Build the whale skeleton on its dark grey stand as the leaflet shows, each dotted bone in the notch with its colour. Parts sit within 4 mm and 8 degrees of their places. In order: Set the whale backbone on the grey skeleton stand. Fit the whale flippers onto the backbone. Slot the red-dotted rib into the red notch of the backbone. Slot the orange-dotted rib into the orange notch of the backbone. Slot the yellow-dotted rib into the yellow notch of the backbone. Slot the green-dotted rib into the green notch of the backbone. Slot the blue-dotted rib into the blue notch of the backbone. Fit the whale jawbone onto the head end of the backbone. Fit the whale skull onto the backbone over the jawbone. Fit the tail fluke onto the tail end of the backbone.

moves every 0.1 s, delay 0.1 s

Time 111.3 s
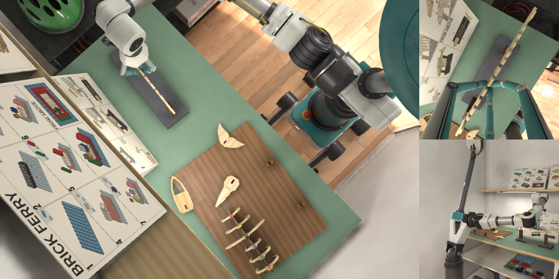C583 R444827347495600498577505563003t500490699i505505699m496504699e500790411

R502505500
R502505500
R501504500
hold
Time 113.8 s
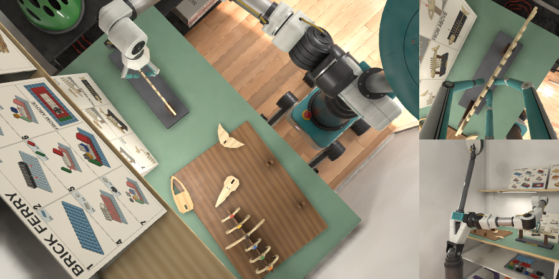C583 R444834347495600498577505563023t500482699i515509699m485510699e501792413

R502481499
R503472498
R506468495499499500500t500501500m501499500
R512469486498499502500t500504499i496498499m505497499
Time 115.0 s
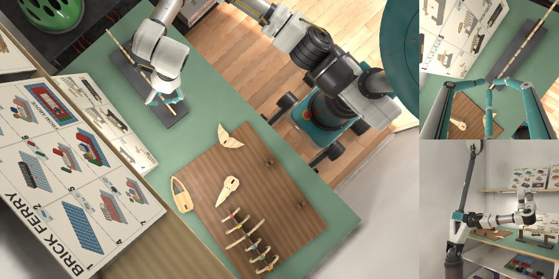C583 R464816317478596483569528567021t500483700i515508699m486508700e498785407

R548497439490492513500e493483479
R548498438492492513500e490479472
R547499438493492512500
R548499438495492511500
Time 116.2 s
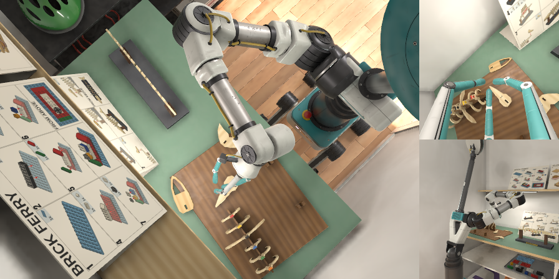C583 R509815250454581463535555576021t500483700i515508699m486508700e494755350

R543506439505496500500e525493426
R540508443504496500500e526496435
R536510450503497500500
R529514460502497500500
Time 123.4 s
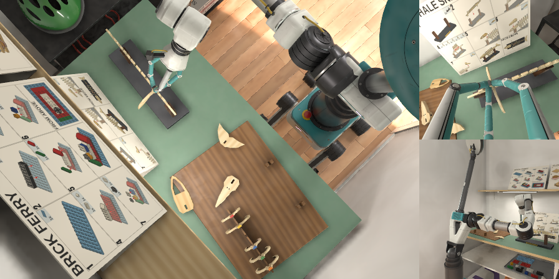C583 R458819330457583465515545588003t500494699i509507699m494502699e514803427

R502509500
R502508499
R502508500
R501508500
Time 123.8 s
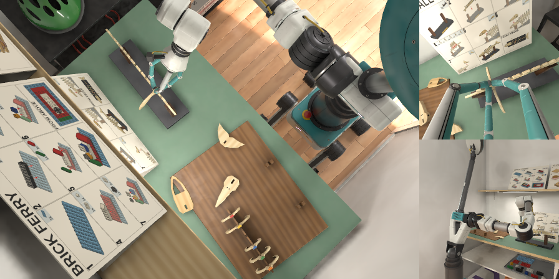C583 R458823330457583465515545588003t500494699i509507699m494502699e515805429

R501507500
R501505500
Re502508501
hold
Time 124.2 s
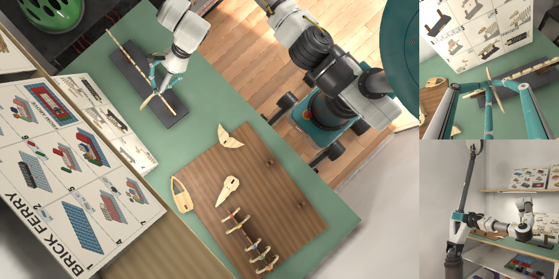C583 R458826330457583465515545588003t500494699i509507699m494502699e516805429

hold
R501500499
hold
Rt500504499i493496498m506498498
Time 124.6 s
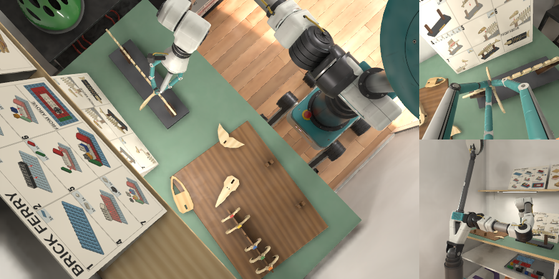C583 R458826330457583465515545588003t500494699i509506699m495502699e516806429

Rt500501499i498499499m502499499
Rt500499500i500501500m499500500
Rt500499500i501501500m499501500
Rt500498500i501501500m498501500
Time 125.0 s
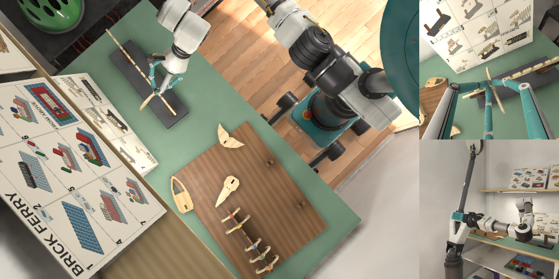C583 R458826330457583465515545588005t500493699i511507699m494502699e516806429

Rt500498500i502501500m498502500
Rt500493500i504502500m493504500
Rt500493500i505502500m491507500
Ri503501500
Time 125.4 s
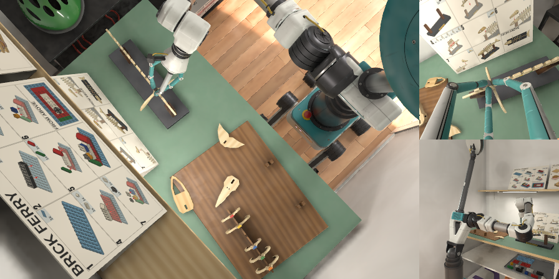C583 R458826330457583465515545588015t500487699i514509700m489505699e516806429

Rt500498500i500499500m498503500
R502497500i498498500m501500501
R502490500
R502481500m501499500
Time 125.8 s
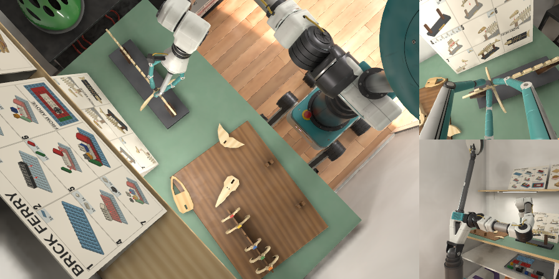C583 R458826330457583465515545588021t500484699i515508700m485509700e516806429

R502473498
R505469495t500499500i501500500
R512470483m499500500
R521474471500501500500
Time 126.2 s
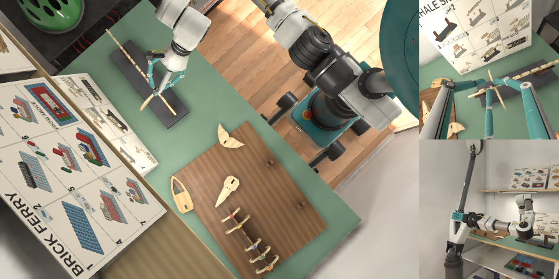C583 R459818329457583465515545588020t500483700i515508700m486508699e513803427

R530480455
R537485444500502500500e473466465
R542489437499502500500e474459460
R544492435499502499500
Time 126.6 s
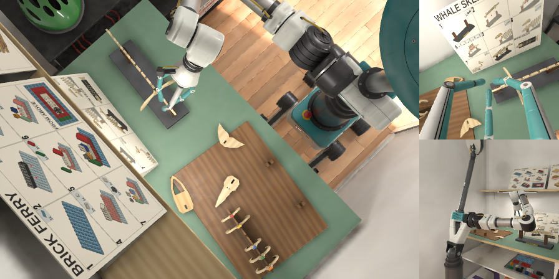C583 R468811313457583465516545588021t500483700i515508700m485508699e505794418

R544495435499503499500
R543498435499503499500
R544500435499503499500e481460437
R544500435499503499500e486460434
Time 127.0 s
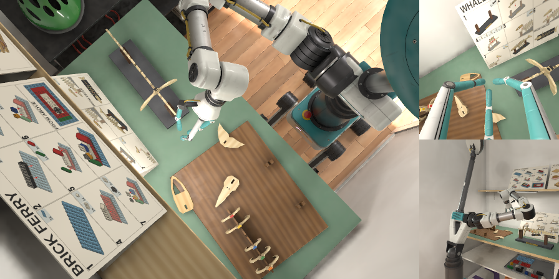C583 R483810290456583466520545587021t500483700i515508700m485508699e496777399

R544501435498503499500e491463430
R544502435498503499500e495468427
R544504435498503499500e499473425
R544506436499502499500e505475424
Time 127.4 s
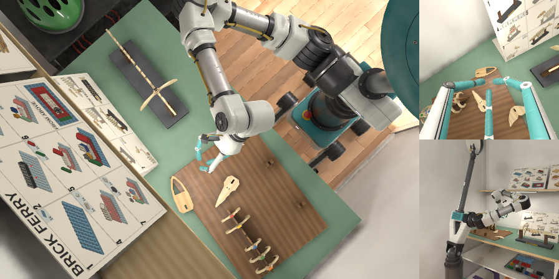C583 R495811270456584467524546585021t500483700i515508700m485508699e492763374

R543509436499502499500e509480425
R542512438499502499500e513485427
R538515443
R533519451499501499500
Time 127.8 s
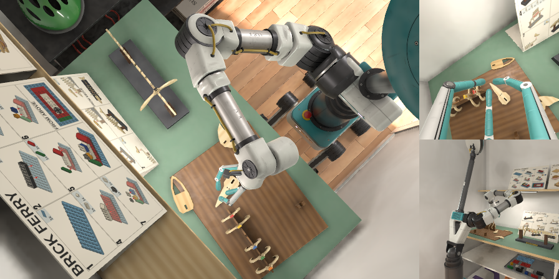C583 R511814245456584468527546584021t500483700i515508700m485508699e495754346

R526523462
R519525473498501500500
R513524484
R508521491499500500500
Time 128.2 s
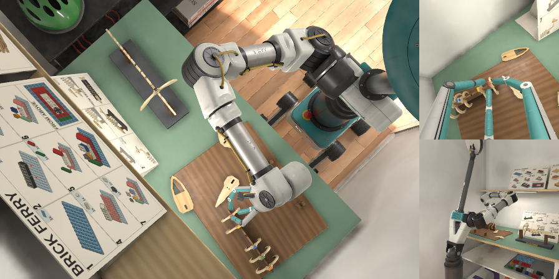C583 R520823232456584468529547583021t500483700i515508700m485508699e499754327

R504513497
R502506499
hold
hold
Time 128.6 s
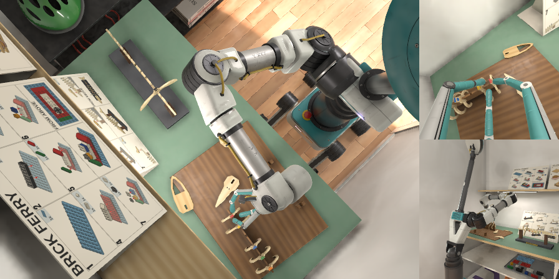C583 R521827231456584468529547583021t500483700i515508700m485508699e499756324

hold
R496505496
R493511493
R493516493
R497515496
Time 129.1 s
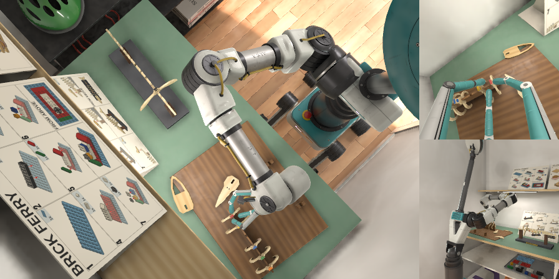C583 R519829230456584468529547583021t500483700i515508700m485508699e498757323

R500512499
R502509500t500503500i497499500m503499500
R501506500t500505500i495498500m504498500
R501503500t500505500i495498500m504498500e499500500
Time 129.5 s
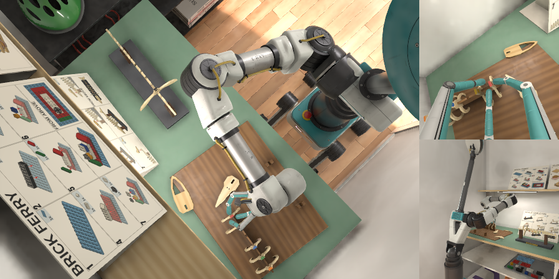C583 R518834229456584468529547583020t500484700i514508700m486508699e497760322

R501501500t500505500i495497500m504498500
Rt500505500i495497500m504498500
Rt500501500i499500500m504498500
Rt500501500i497498499m501499500
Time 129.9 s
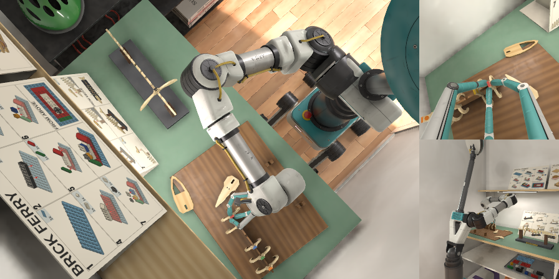C583 R518835229456584468529547583009t500490700i510506700m491505700e498759322

Rt500505498i491495496m506497497
Rt500507497i489494495m507497497
Rt500507498i489494496
Ri490493497m505500499
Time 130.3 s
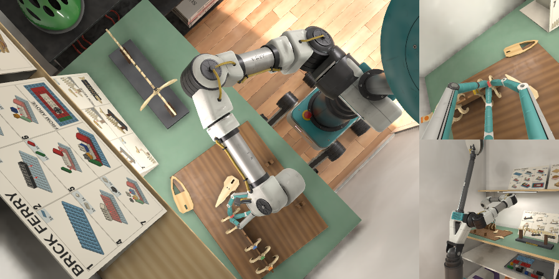C583 R518835229456584468529547583004t500492699i509506700m494502698e498759322

Rt500505499
R502498500i490493496
R502490500
R501480500t500504498m506501498
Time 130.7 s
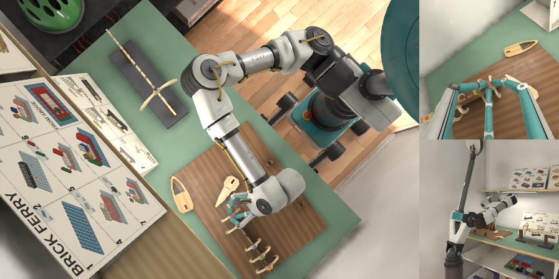C583 R518835229456584468529547583004t500493699i509506700m494502699e498759322

R501467501
R500458503
R495452510
R489451520i490492495m505501499
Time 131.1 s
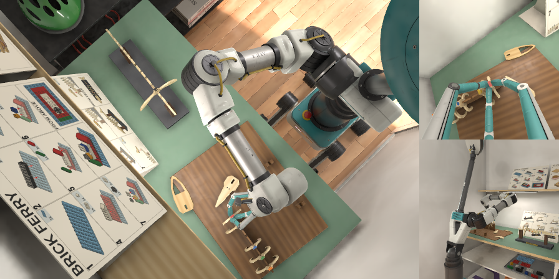C583 R518826229456584467529547583003t500493699i510506700m494503698e499756324

R480454535e492490546
R472460548e488495560
R466467558
R462475564
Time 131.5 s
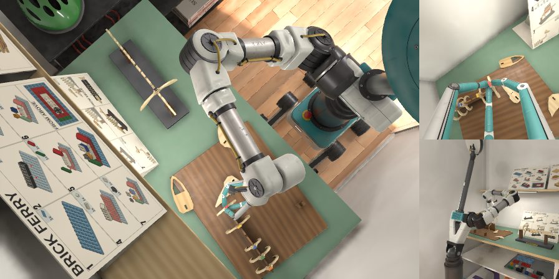C583 R512810239456584467529547583004t500493699i510506700m494503698e497752338

R460482566501499500500i490492495m505502499
R460486567
R461489568t500504499i490494496m505497498e496529578
R460491567e501532576
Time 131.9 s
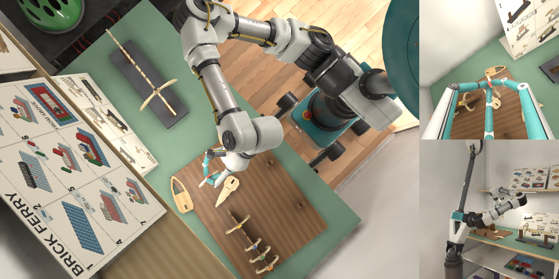C583 R498803262457584467528547583004t500493698i510506700m494503698e492758365

R460492567500499501500e507535574
R460494567
R460495568
R460497568501500500500t500505498m506499498
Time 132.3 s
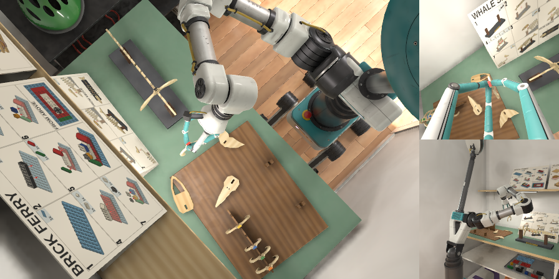C583 R484801286457584466527548584003t500493699i509506700m494502698e494770391

R460499568
R460500567501500500500
R460503567
R462506565
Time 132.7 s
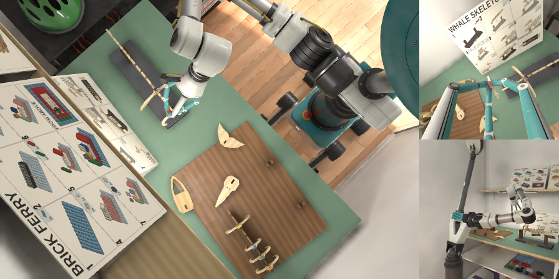C583 R469801309457584466526548584003t500494698i509506700m494502698e500785410

R466511558501500500500i491492496m506500498
R472515549
R481521533
R489526519500500501500
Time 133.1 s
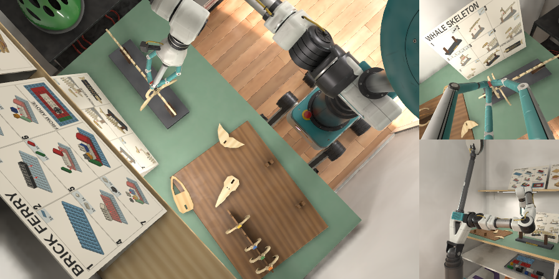C583 R457804330458584466526547584003t500494698i510506700m494502698e509797422

R496527508
R500525502
R502516500
hold
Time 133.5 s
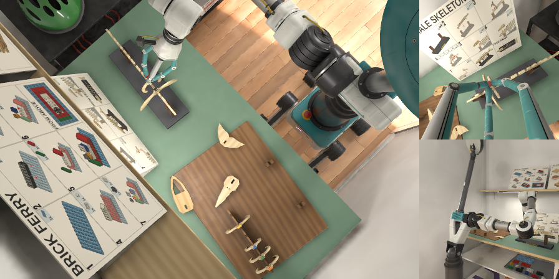C583 R454814336457584466526548584003t500494698i510506700m494502698e514803427

R502501500
hold
hold
R501500498503500501500
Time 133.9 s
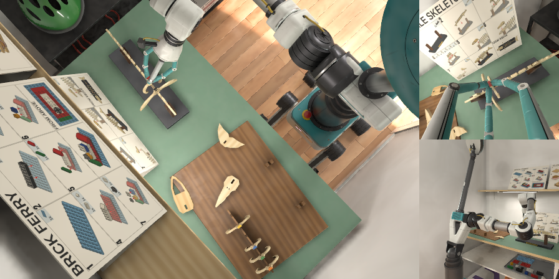C583 R454816336457584466526547584003t500494698i510506700m494502698e515804428

R501502498505501502500
R502503497506501503500
R502504498506502504500
R502506498
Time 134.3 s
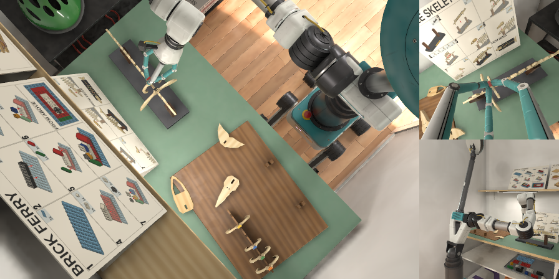C583 R454817335456584470526544586003t500494698i510506700m494502698e513803427

R502508498
R502509499501500500500
R502510500
R502509500
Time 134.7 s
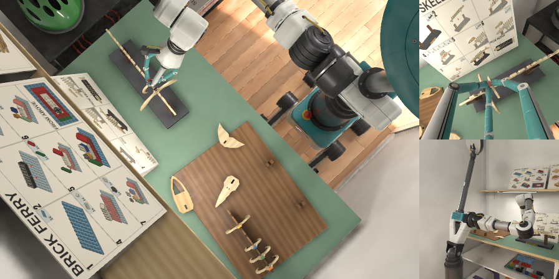C583 R454820335453584473526542587003t500494698i510506700m494502698e513802427

R501509500
R501508500
R501508500
R502507500m506501499
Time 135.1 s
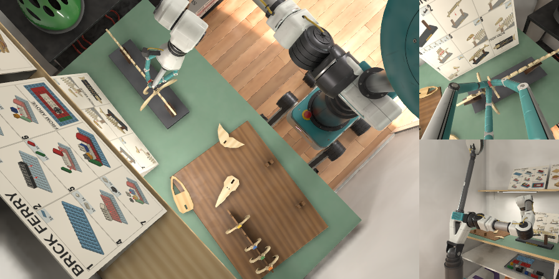C583 R454824335454585474525541587003t500494698i510506700m494502698e514803428

R502505500
hold
hold
Rt500503499i491494497m505501499
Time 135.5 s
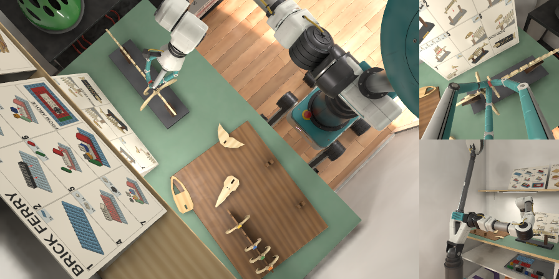C583 R454826335453585474525541587003t500494698i510505700m495503698e515804429

R501499500
hold
Rt500503499i493495497m503501499
Rt500501500i498498499m501500500
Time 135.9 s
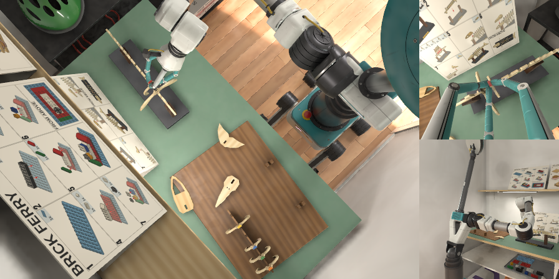C583 R454826335454585474525541587003t500494698i510505700m495502698e515804429

Rt500499500i501500500m499500500
Rt500499500i501501500m499501500
Rt500498500i501501500m498502500
Rt500498500i502501500m498502500
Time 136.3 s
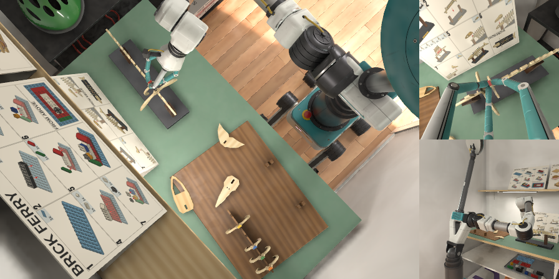C583 R454826335454585474525541587006t500492699i512506700m493502699e515804429

Rt500494500i504503500m495504500
Rt500494500i502502499m495504500
Rm495503501
Rt500498501
